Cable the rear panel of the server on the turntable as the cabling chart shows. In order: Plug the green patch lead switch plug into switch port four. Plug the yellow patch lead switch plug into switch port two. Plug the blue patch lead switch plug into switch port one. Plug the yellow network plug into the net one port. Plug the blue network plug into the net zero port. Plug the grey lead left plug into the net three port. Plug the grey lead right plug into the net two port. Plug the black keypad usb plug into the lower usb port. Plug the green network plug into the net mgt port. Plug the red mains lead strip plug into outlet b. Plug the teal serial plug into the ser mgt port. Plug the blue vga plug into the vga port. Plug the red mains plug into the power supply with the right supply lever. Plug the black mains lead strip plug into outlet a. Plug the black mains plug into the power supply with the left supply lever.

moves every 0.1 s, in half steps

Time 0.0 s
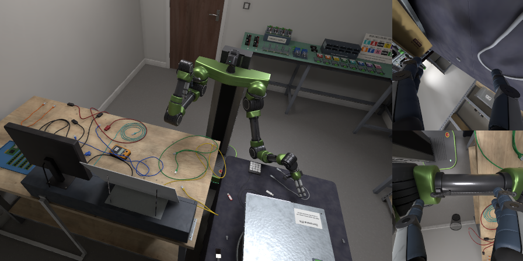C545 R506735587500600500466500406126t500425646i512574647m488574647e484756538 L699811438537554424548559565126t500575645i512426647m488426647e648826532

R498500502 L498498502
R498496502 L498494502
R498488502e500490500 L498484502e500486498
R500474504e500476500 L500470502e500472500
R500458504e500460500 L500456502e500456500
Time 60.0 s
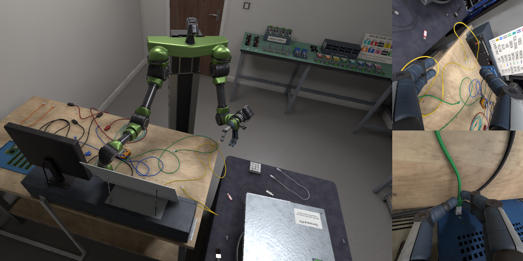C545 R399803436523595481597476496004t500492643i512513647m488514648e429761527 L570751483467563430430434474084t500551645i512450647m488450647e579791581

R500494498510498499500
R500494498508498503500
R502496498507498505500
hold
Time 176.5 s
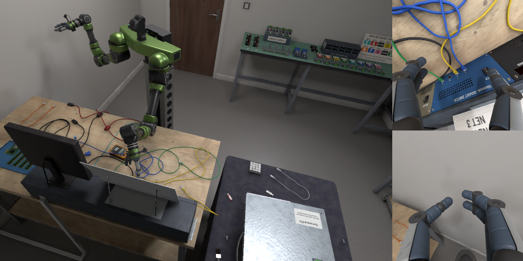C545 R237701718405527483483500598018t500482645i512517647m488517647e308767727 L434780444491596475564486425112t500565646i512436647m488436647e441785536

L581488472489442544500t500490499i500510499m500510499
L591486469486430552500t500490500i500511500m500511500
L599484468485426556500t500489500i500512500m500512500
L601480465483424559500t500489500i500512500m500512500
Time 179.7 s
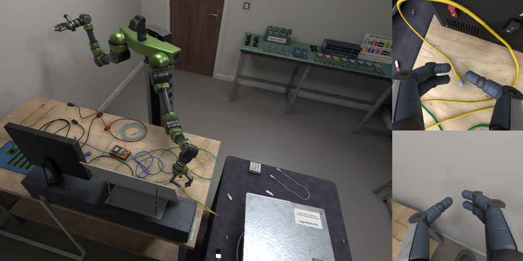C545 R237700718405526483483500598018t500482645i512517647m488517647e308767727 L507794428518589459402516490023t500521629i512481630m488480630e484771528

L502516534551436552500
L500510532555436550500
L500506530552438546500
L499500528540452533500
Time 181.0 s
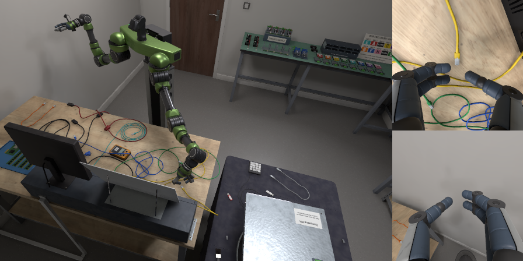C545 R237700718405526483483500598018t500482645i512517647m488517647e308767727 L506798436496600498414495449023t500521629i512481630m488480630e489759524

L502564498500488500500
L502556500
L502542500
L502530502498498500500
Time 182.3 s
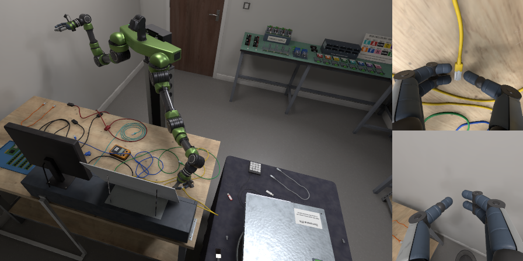C545 R237700718405526483483500598018t500482645i512517647m488517647e308767727 L506811435496600497417495444017t500518629i512483630m488484630e488763526

Lt500495500i500504500m500504500
Lt500495500i500504500m500504500
Lt500496500i500504500m500504500
L502502502t500501500i500500501m500500501
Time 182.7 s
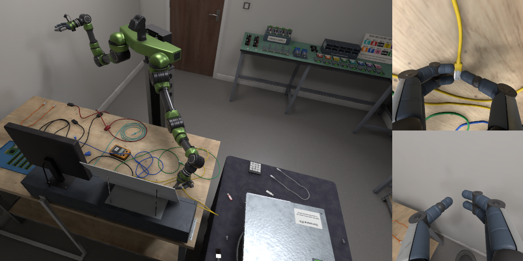C545 R237700718405526483483500598018t500482645i512517647m488517647e308767727 L506811435496600497417495444009t500513629i512486630m488487630e488763526

Lt500496497i500503498m500503498
Lt500491494i500507496m500506496
Lt500487492i500509495m500509495
hold
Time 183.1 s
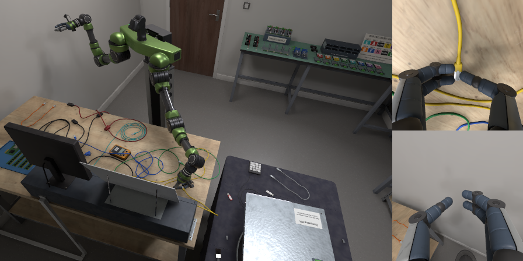C545 R237700718405526483483500598018t500482645i512517647m488517647e308767727 L506811435496600497417495444007t500512628i512487629m488488629e489763526

Li500509496
Lt500490494
hold
hold
L495484511
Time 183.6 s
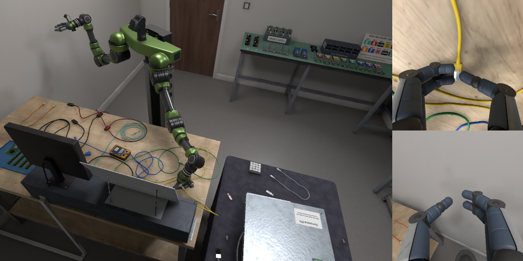C545 R237700718405526483483500598018t500482645i512517647m488517647e308767727 L506811435496600497417495444006t500511627i512487630m488489629e488763526

L488468520
L480446533
R502500498 L473428542
R507506479502492504500 L468414548499502504500
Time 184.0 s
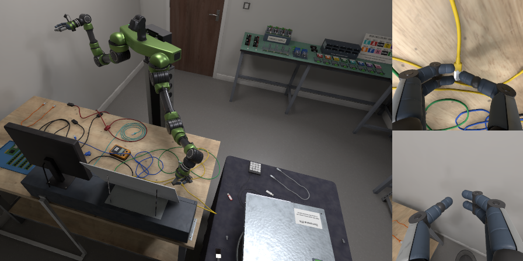C545 R237700718405526483483500598018t500482645i512517647m488517647e308767727 L503803440496600496417494444006t500511627i512487630m488489629e487768528

R516512452505482509500 L462404553497506510500t500490495i500510495
R527520412511464521500 L460402553494510517500
R537526378514448533500 L458402550489516524500
R544528353518440544500 L457406546485518524500
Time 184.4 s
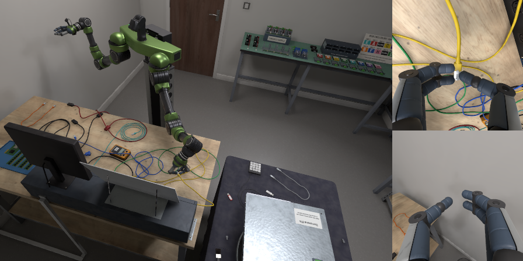C545 R241703704407517467465491593018t500482645i512517647m488517647e309772723 L496788448487599492415485449006t500511628i512487630m488488630e486773531

R549528341518438550500 L457410542483518522500
R552526334519440556500 L454414538480518519500
R554524332517440558500 L452416534478516517500
R558522334514442563500 L448420535477516513500
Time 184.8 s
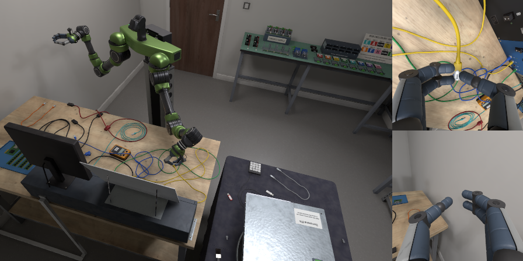C545 R249707677421496439443468576018t500482645i512517647m488517647e310783711 L488774453477596483413472459006t500511628i512487630m488488630e487775533

R560522333510444563500 L444422533475514511500
R564520337508446566500 L440422534475514507500
R567520339504446566500 L436424534473514507500t500491495i500511494
R571520340500446566500 L432426535472514505500
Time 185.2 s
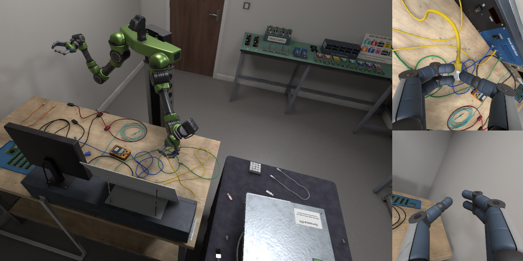C545 R259710650447475419440444557018t500482645i512517647m488517647e312791696 L479762458471591471412463471006t500511628i512487630m488488630e486778535

R575522342496446567500 L428428535470512504500
R582524345492448565500 L424428538470512502500
R586526346488448564500 L420428538468514502500
R588528350485448560500 L416428541468516500500
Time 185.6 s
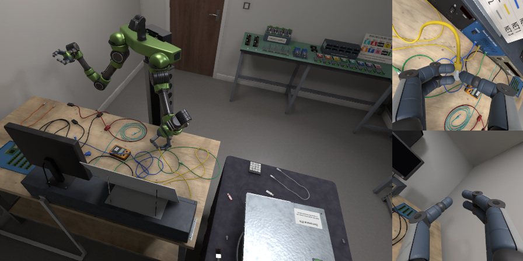C545 R271713628479460411447428545018t500482645i512517647m488517647e316797681 L468752462469586460411459482006t500511628i512487630m488488630e482780535

R591532352481446559500 L417430543468516500500
R595534353479446555500 L413432545466518498500
R597538355474446550500 L413434547466518498500
R601542357471446544500 L410434551463520496500
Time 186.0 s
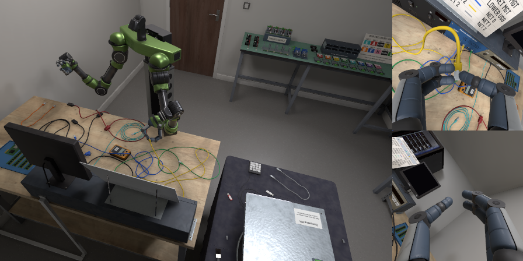C545 R288718601523448418460418540018t500482645i512517647m488517647e320800666 L453740469465577446409459499006t500511628i512487630m488488630e477782535

R603544358468446536500 L412436553463520494500
R603546358465446530500 L410438555463522494500
R606548360464446523500 L412440555461522493500
R608548360465448514500 L414444557461524491500
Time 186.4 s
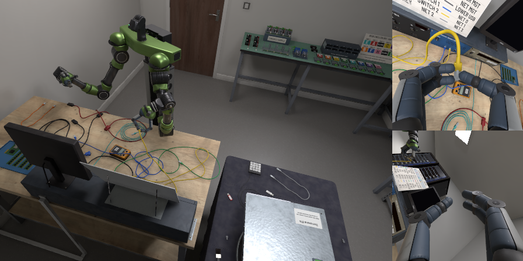C545 R305726579554441440460419544018t500482645i512517647m488517647e325801653 L438730477461566436408464518006t500511628i512487630m488488630e472782534

R610548360468450506500 L417446559460526489500
R610548360469452498500 L419448558460528487500
R612546359472454489500 L423450558462528485500
R612546359477458481500 L424454556460528485500
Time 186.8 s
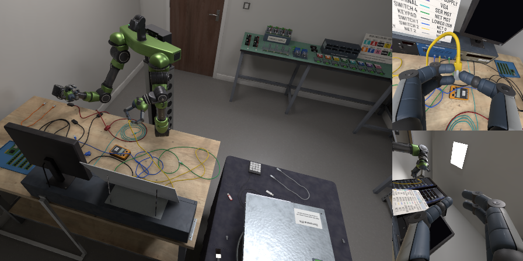C545 R323733557565432467447428545018t500482645i512517647m488517647e331799639 L425722485456555429410477537006t500511628i512487630m488489630e465781531

R612544361483462474500 L428458555460528483500i500511493m500509495
R609542368488466467500 L434462552459530481500
R600536381494470467500 L442464550463528480500
R576526412499480474500 L458474537474520485500
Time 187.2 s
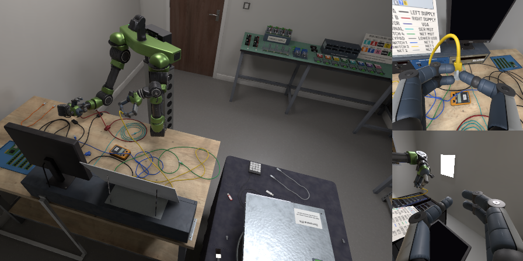C545 R339739537558420485428441537018t500482645i512517647m488517647e338795625 L415716492450544425416496554006t500511628i512487630m488489630e459779529

R548514446 L475482525
L488490514
hold
R502500500
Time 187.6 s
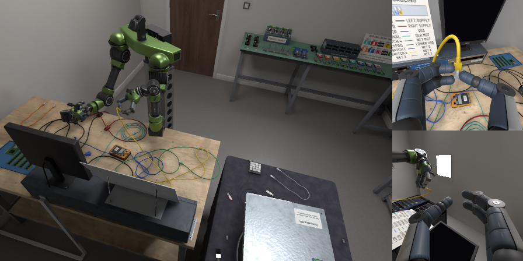C545 R343740532554417486425445535018t500482645i512517647m488517647e341793621 L413715494449542425417500556006t500511628i512487630m488489630e456777527

R500500502
hold
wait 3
R497498504 L499498506
R497498506 Lt500492496i500512492
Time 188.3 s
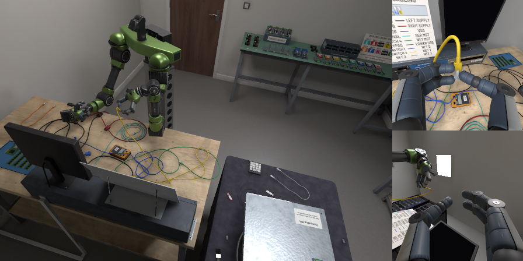C545 R343741532554417486425444535018t500482645i512517647m488517647e341793621 L413715494449542425417500556006t500511628i512487630m488489630e456777527

L497498506
hold
R499498504
hold
hold
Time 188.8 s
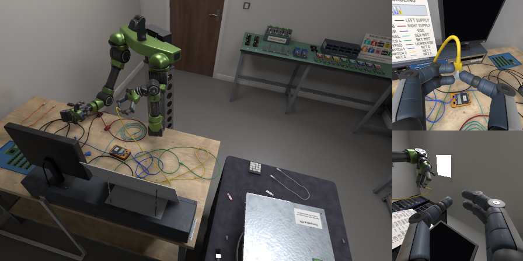C545 R343741532554417486425444535018t500482645i512517647m488517647e341793621 L412715495449543425417500556006t500511628i512487630m488489630e456777527

B499501500
B497506502
B493513504
B488520506
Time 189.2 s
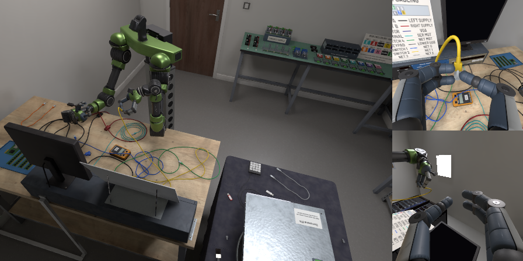C545 R347741531554417486424445534018t500482645i512517647m488517647e344793620 L416715494450543425417500556006t500511628i512487630m488489630e459777527

L510498501 B483527508
B479533510
B476539511
B473545513
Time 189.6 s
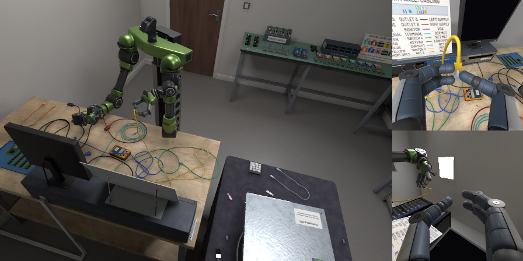C545 R369741527555417488423444532018t500482645i512517647m488517647e361793616 L440715492452542423415500553006t500511628i512487630m488489630e479777526

B470549515
B468553516
B466556517
B464559518
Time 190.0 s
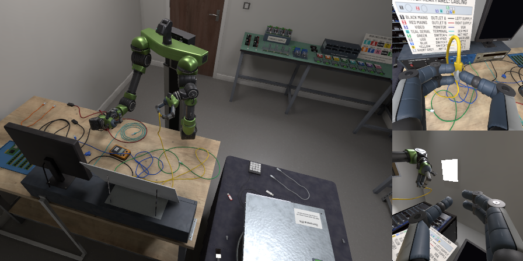C545 R402741520555417490422444528018t500482645i512517647m488517647e388793609 L475715488456543421413500549006t500511628i512487630m488489630e511777524

B462560518
B462561518
B462561518
B463560518
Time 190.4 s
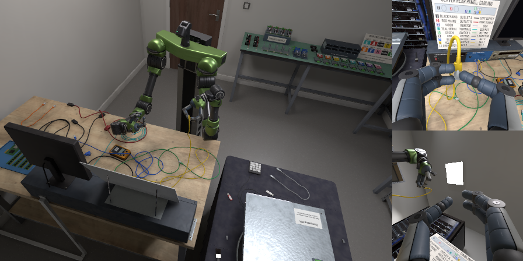C545 R440741515556417493420444524018t500482645i512517647m488517647e421793603 L515715487460542419410500544006t500511628i512487630m488489630e548777525

B464558518
B466555517
B468552515
B471548514
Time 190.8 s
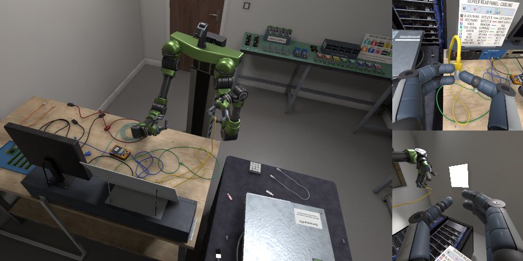C545 R471741512556417496420444520018t500482645i512517647m488517647e452793599 L546715488464542417408500540006t500511628i512487630m488489630e582777528

B474543513
B477537512
B481531510
B485525507
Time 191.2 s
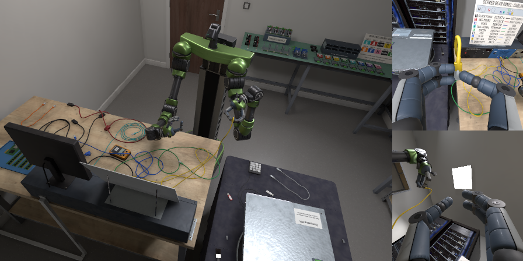C545 R497740511556417498419444517018t500482645i512517647m488517647e473793597 L573715490467542416407500537006t500511628i512487630m488489630e605777531

B489518505
B493511503
B497505502
B499505501
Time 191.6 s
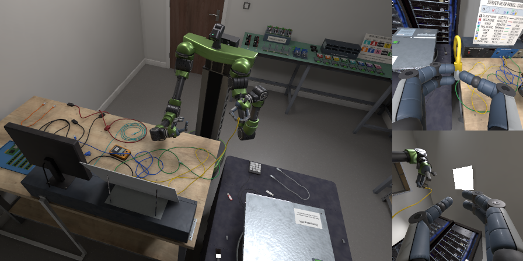C545 R502741511556417499419444517018t500482645i512517647m488517647e480793597 L579715490468542415407500536006t500511628i512487630m488489630e613777532

B499511503
B497519505
B495527507
B494534509
